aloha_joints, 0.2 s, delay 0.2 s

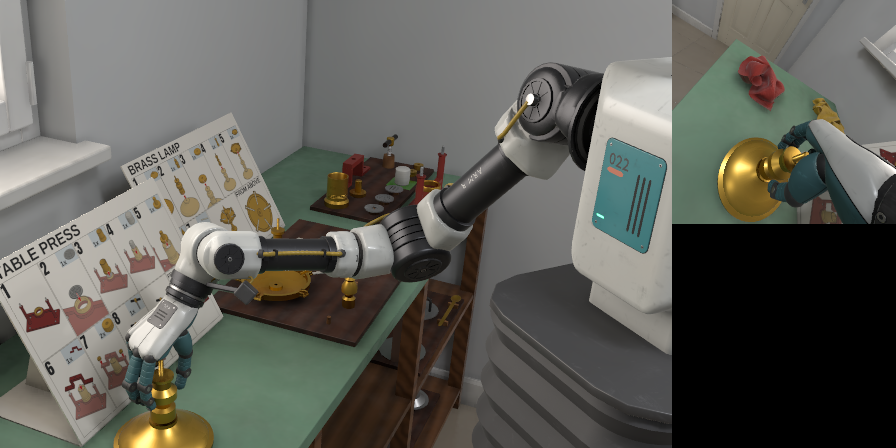R joints 13 33 85 48 -65 -29, 492 -404 96, 0 -1 -100, 92 39 -1, 45, tips 15 17 124, 24 77 126, 6 77 126, -10 40 65, -22 40 58. Torso joints 443. Base. Camera 738 586 834, -42 -81 -41, -90 44 5
[0.222, 0.577, 1.482, 0.846, -1.141, -0.498, 0.47, 0.015, 0.017, 0.124, 0.024, 0.077, 0.126, 0.006, 0.077, 0.126, -0.010, 0.040, 0.065, -0.022, 0.040, 0.058, 0.443, 0.000, 0.000, 0.000]

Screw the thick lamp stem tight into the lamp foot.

[0.329, 0.604, 1.339, 1.063, -1.270, -0.879, 0.47, 0.015, 0.017, 0.124, 0.024, 0.076, 0.126, 0.006, 0.077, 0.125, -0.010, 0.040, 0.066, -0.021, 0.039, 0.059, 0.443, 0.000, 0.000, 0.000]
